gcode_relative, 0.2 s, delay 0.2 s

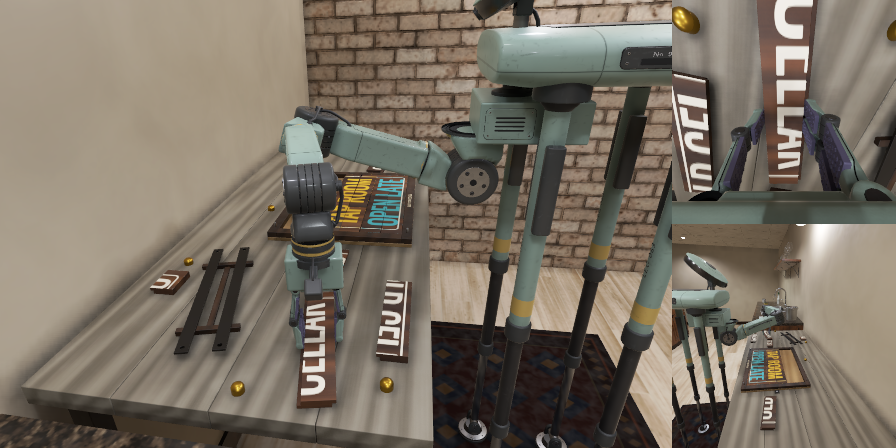R 481 425 27, 0 1 -100, 98 21 0, 48. Base. Camera 332 964 479, 19 -89 -42, -98 -19 -4

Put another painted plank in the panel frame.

G91 G1 X4.5 Y-21.0 Z20.7 A0.0 B0.0 C-0.5 S38.3
